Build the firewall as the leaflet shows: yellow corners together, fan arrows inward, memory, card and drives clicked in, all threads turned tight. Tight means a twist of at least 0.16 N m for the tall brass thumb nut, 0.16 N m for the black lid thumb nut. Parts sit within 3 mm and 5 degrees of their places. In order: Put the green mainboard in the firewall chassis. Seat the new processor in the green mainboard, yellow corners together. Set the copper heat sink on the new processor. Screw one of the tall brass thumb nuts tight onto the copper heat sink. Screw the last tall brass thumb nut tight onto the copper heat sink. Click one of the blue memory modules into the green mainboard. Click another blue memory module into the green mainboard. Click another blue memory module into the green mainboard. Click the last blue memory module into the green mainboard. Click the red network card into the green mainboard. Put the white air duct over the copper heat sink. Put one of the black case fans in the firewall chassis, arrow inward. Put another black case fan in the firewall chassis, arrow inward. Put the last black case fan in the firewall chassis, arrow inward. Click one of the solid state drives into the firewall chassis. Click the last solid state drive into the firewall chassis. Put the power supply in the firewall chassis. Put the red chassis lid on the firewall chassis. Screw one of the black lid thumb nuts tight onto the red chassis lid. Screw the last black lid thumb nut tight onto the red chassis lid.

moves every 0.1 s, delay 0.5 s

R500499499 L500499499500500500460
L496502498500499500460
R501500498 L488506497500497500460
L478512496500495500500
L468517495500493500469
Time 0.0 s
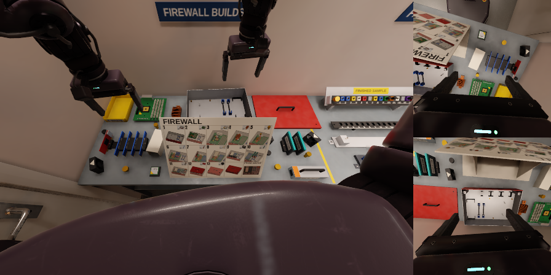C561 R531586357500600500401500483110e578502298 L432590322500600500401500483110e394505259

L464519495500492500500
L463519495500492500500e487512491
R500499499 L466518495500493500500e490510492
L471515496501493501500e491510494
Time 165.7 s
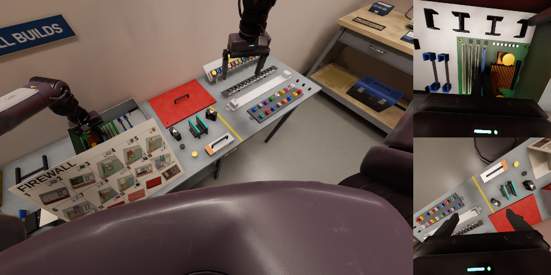C561 R531585357500600500401500483110e578502298 L368655338500600500421500438003e387555271

L500519495
L500512496
L501505497
L501500498
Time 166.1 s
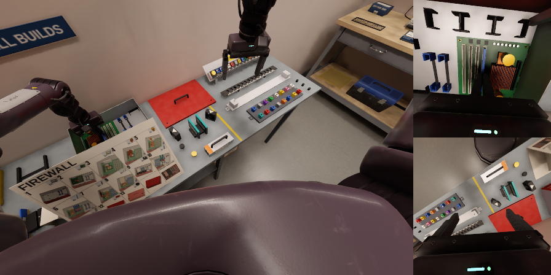C561 R531585358500600500401500483110e577503300 L367656339500600502422501438003e386557273

L501496499
L501495499
hold
hold
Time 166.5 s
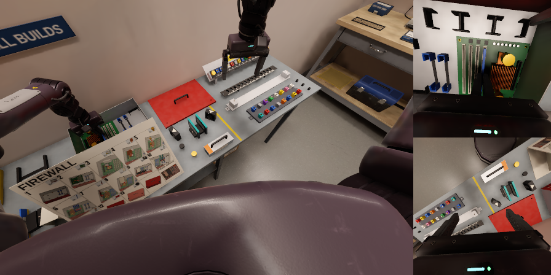C561 R531585358500600500401500483110e577503300 L368656339500600501421500438003e386556272

hold
L501495499500500500510
hold
hold
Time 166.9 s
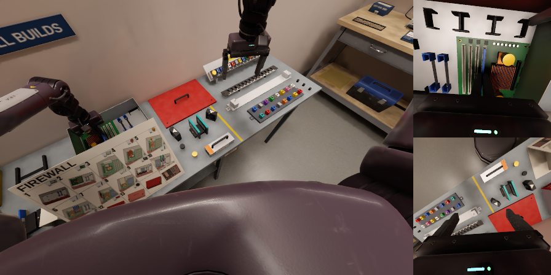C561 R531584357500600500401500483110e578502298 L369656338500600500421500438003e387556271

hold
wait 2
L502498498
L502491498
L501481498
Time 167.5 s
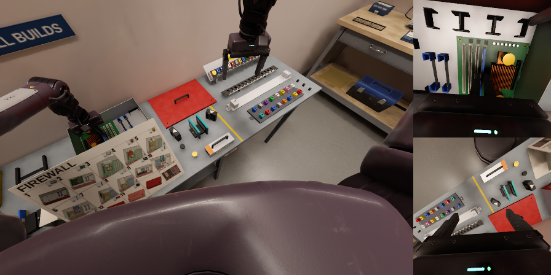C561 R531584357500600500401500483110e579502298 L368655338500600501421501438013e387555271

L501470498
L501463497500500500504
L497466491500502500500e494483493
L491474482500504500500e492485486
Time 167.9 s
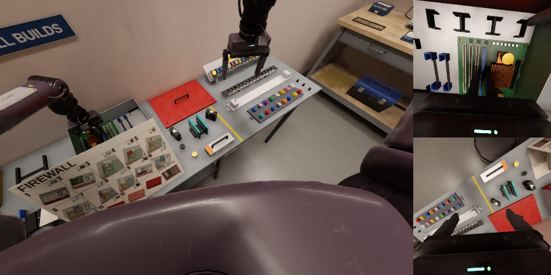C561 R531585357500600500401500483110e578502298 L369653338500600500421500438013e386554271

L484485471500507500500
L477494461499509500500
L474499456499510500500
L475499457500511500500
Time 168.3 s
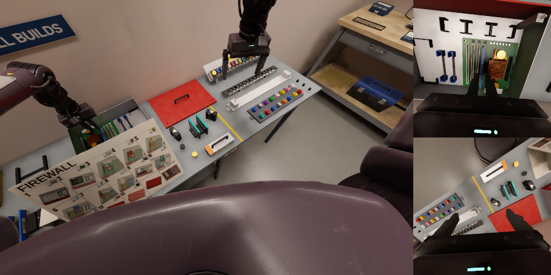C561 R531584357500600500401500483110e578502298 L368639337500600500421500439013e383547267

L478499462500510500500
L481499468500508500500
L487499477500505500500
L493499485500503500500
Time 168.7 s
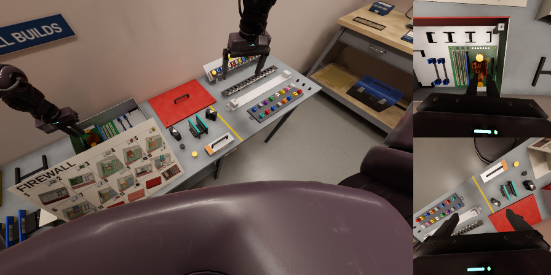C561 R531584357500600500401500483110e578502298 L358635322500600500414500450017e375545252

L498499493
hold
L501499499
hold
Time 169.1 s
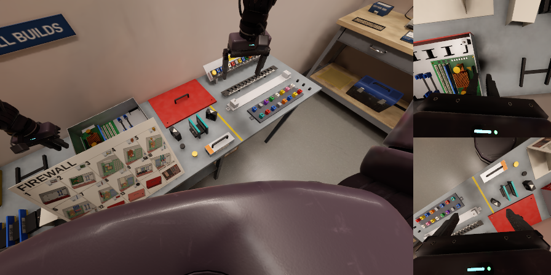C561 R531584357500600500401500483110e579502299 L350636308500600500408501461017e372545240

B499500501
B492504509
B479511524
B465518539
L497499492501500500500 B456522548
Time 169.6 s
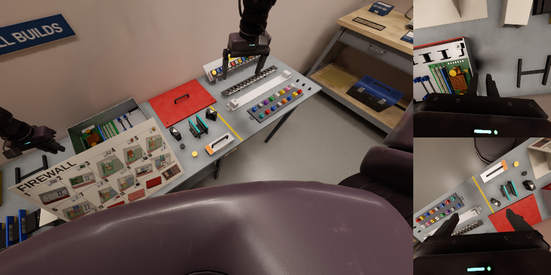C561 R531584357500600500401500483110e578502298 L349636306500600500408500462017e371545239

L497499492 B452523551
B456521548
B466516538
B480509523
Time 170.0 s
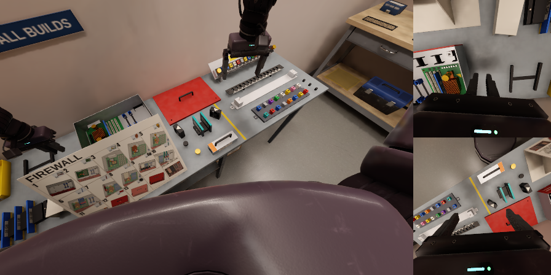C562 R531585356500600499401499483110e577502294 L348635304500600499408500462017e369545234

hold
hold
hold
hold
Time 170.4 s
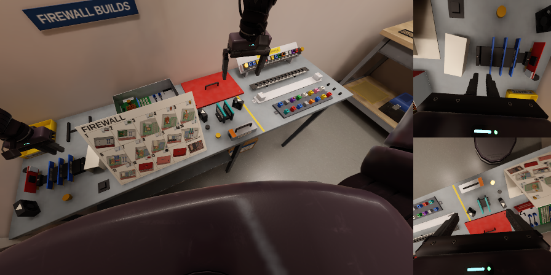C561 R532583358501600501401501483110e583502302 L349636307501600501408501462017e374546245

hold
hold
hold
hold
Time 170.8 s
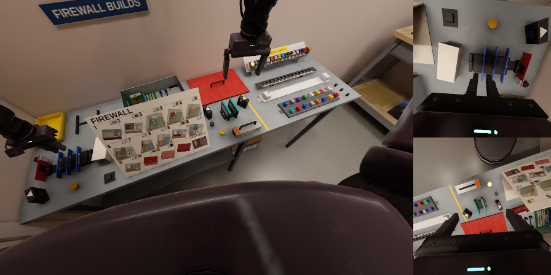C561 R532585358500600499401500483110e577502298 L349635307500600500407500462017e371545239

hold
hold
Re498497503 L500507499e502497508
L499517499
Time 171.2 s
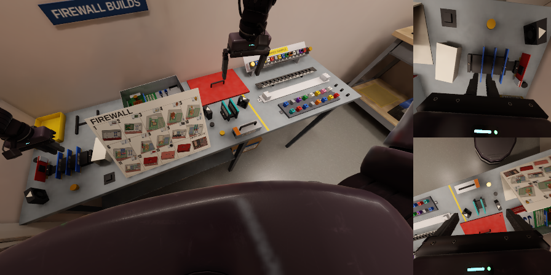C561 R531584357500600500401500483110e579502299 L349636307500600500408500462017e372545240

L499525500
L501529500500501500500
L502523500
L502514499
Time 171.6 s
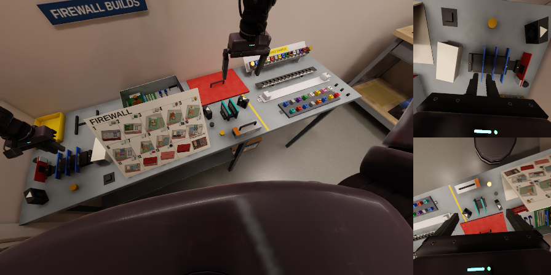C561 R531585357500600500401500483110e578502298 L348638306500600500408500462017e371546239

L501505498
hold
hold
hold
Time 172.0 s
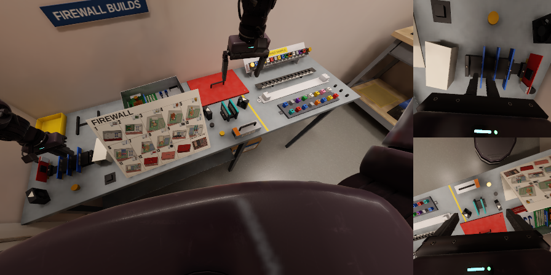C561 R531586357500600500401500483110e579503299 L348650307500600500407500463017e373549244

L501507500
L501515500
L501517499
L500515499500499500483
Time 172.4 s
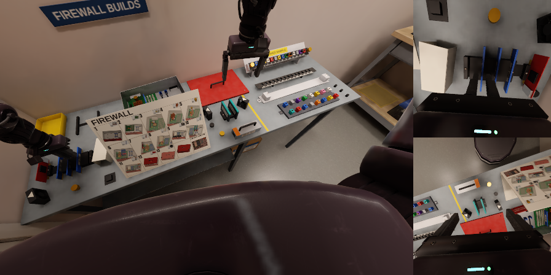C561 R531586357500600500401500483110e579503299 L348652307500600500407500463017e372550244

L501508499
hold
L501498499
hold
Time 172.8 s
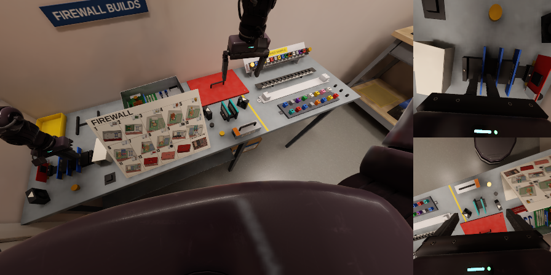C561 R531586357500600500401500483110e579503299 L348657307500600500407500463017e373552246

hold
L501498499
L501492499
L501485499
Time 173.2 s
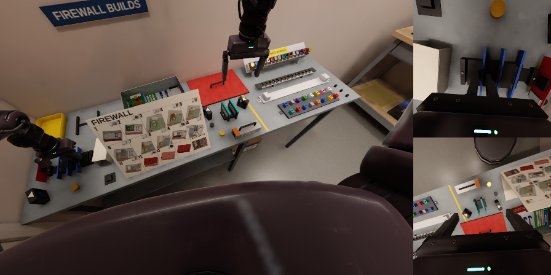C561 R531586357500600500401500483110e579503299 L348660307500600500408500462004e373553247

L502476499
L502467499
L501460499
L501458499500501500500e499485495
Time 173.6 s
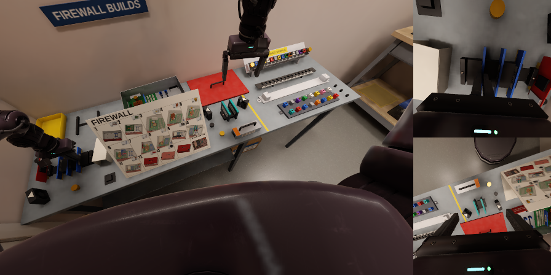C561 R531586357500600500401500483110e579503299 L348658307500600500408500462003e373552246

L502461499500504500500
L502466499500509500500
L501478499499518500500
L501488499499528500500
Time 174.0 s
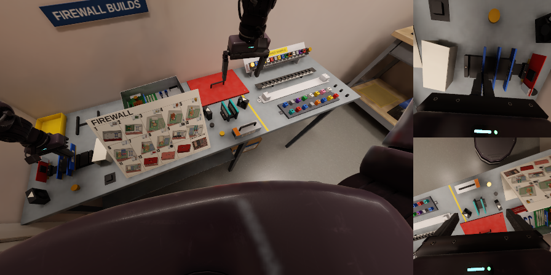C561 R531586357500600500401500483110e579503299 L348645307500600500408500462003e372548242

L501495499500534500500
L500498499500536501500
L500499498500537501500
L501499499500537500500
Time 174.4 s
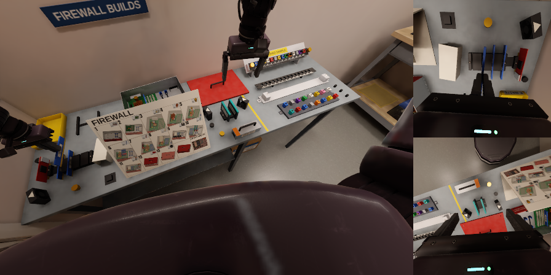C561 R531586357500600500401500483110e579503299 L348632307500600500403500477003e371544240

L501499499500538500500e502495506
L501498499500538500500
L501498499500537500500
L501499498500537500500
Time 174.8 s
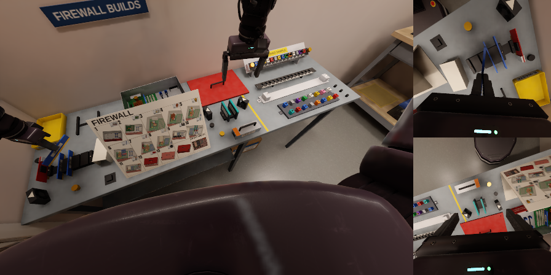C561 R531586357500600500401500483110e579503299 L347631307500600500405500530003e372544239

L500499498500534500500
L500499498500528500500
L501499499500520500500
L502498499500513500500
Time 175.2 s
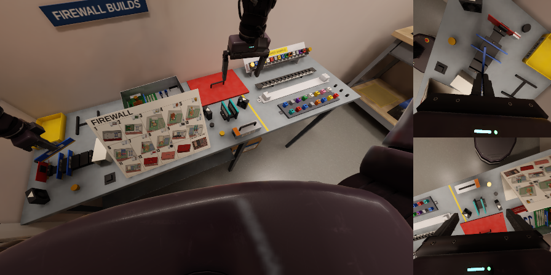C561 R531585357500600500401500483110e579503299 L347630307500600500436500577003e372542240

hold
hold
L501499499501500500500
hold
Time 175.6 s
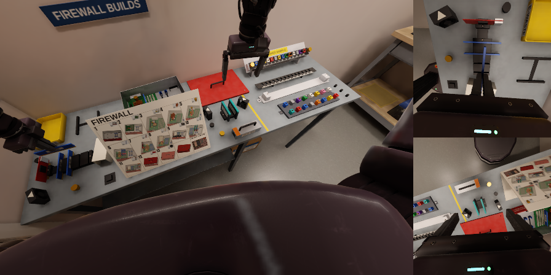C561 R531585357500600500401500483110e579503299 L347631307500600500474500596003e372542240

hold
hold
B504497492
B512492477
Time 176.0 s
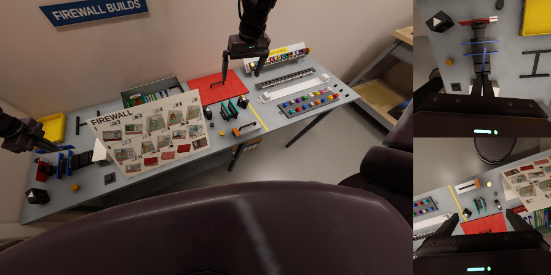C561 R531586357500600500401500483110e579503299 L347630307500600500479500598003e372542239

B521487461
B529482449
B534478439
B537475433
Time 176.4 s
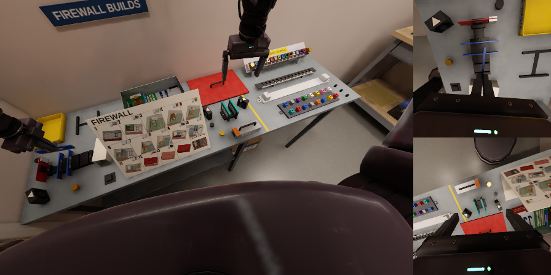C561 R531585357500600500401500483110e579503300 L347631307500600501479499598003e372542240

B538474430
B536475433
B533478439
B528482448
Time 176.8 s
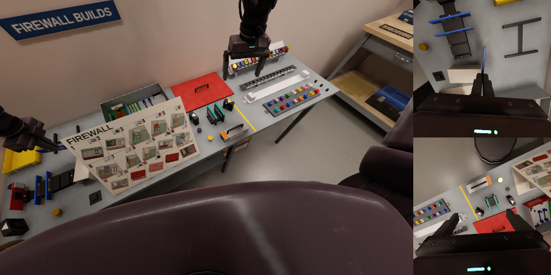C561 R532586358500600500401500483110e579503300 L348631308500600500479500598003e373541241

B521486460
B513491475
hold
hold
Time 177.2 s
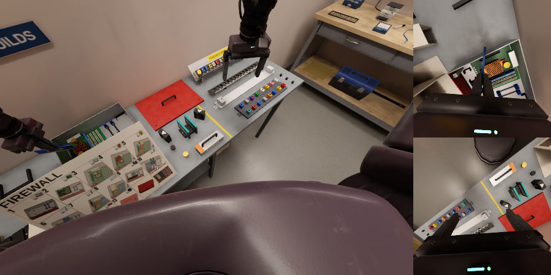C561 R531586357500600500401500483110e579502297 L347630306500600500479500598003e371542238

hold
hold
hold
hold
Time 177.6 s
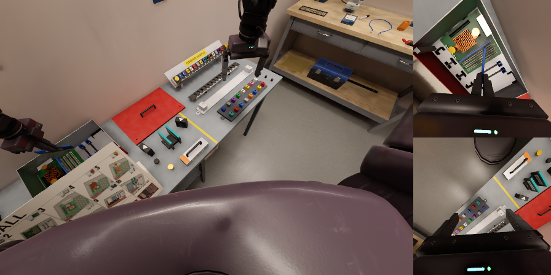C561 R531586356500600500401500483110e578502297 L346630306500600500479500598003e370542237

hold
hold
L500498496500500500500
hold
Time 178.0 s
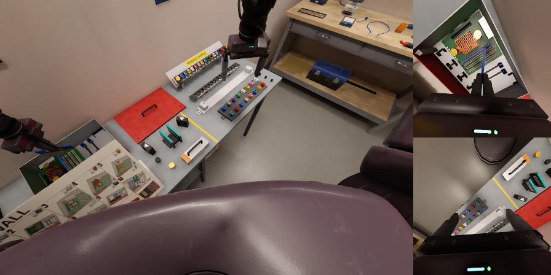C561 R531585358500600500401500483110e579503300 L347631307500600501479500598003e372542240

L501499499500502500500
L502499500500509500500
L502499500500517500500
L501499499500526500500
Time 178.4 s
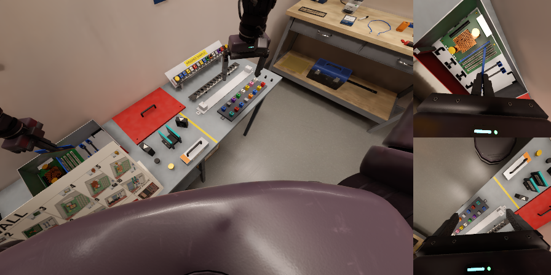C561 R531586357500600500401500483110e579503299 L347630307500600500479500598003e372542239

L500498497500533500500
L500498496500536500500
L500501497500536500500
L500507498501531500500
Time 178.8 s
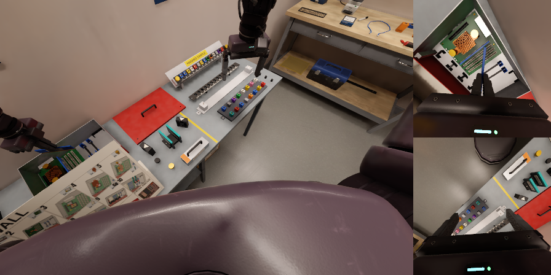C561 R531586357500600500401500483110e579503299 L347630307500600500492500600003e372541240

L501515498500523500500
L501526498500513500500
L501533499501506501500
L501534499e503514511
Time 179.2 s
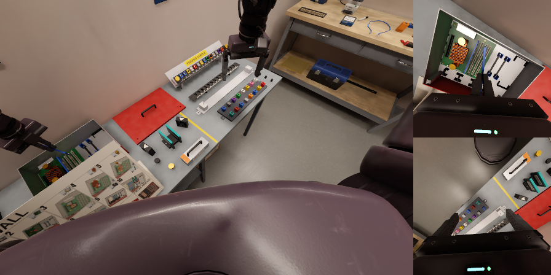C561 R531585357500600500401500483110e579503299 L346631306500600500543500590003e372541240

L501529499500500500500e504515513
L501520499
L502511499
L502504499
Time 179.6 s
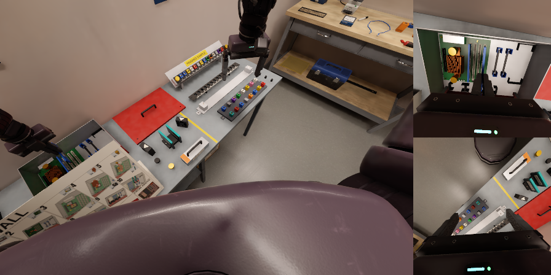C561 R531586357500600500401500483110e579503299 L346640306500600500563500578003e372543241

hold
hold
hold
hold
